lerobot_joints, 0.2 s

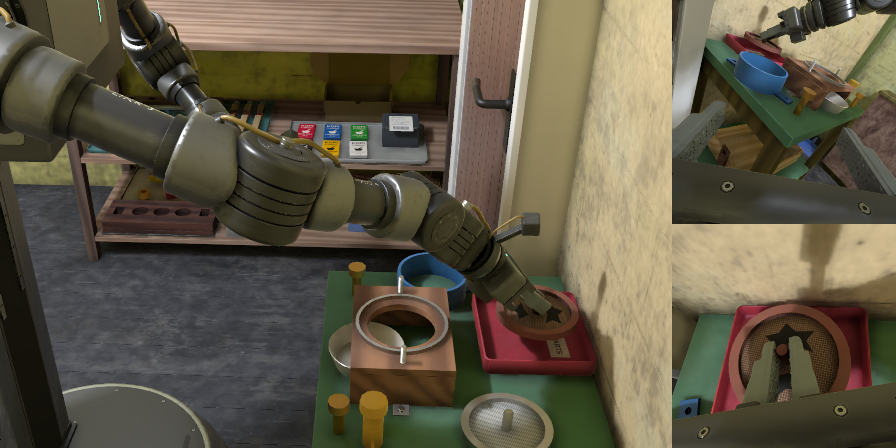R joints 70 12 -101 52 -20 -22 -77, 780 -105 71, 70 21 -69, 28 -96 0, 12. L joints 2 43 -52 103 8 12 -138, 444 146 61, 67 -74 -9, -71 -67 22, 110. Torso joints 705. Camera 525 -1077 793, -3 85 -52, 100 4 0
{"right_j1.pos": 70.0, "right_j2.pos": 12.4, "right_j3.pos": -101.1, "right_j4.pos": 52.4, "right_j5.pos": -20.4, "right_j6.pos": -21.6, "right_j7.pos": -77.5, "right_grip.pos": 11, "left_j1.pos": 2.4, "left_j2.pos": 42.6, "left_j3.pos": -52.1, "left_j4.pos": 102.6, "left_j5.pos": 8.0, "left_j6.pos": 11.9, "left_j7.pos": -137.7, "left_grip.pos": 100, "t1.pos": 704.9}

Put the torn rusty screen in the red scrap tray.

{"right_j1.pos": 69.2, "right_j2.pos": 11.8, "right_j3.pos": -101.5, "right_j4.pos": 50.7, "right_j5.pos": -19.2, "right_j6.pos": -20.9, "right_j7.pos": -78.1, "right_grip.pos": 0, "left_j1.pos": 2.4, "left_j2.pos": 42.6, "left_j3.pos": -52.1, "left_j4.pos": 102.5, "left_j5.pos": 8.0, "left_j6.pos": 12.0, "left_j7.pos": -137.7, "left_grip.pos": 100, "t1.pos": 705.0}
